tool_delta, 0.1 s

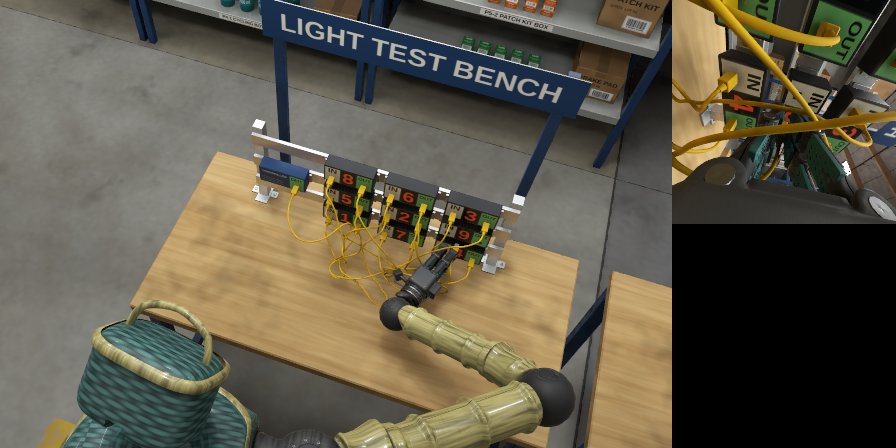R 350 1597 931, 63 -1 78, 0 -100 -2, 12. Base. Camera 2591, 3 84 54, 100 -3 0

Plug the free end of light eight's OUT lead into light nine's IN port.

R523506496500500500495 B500500500
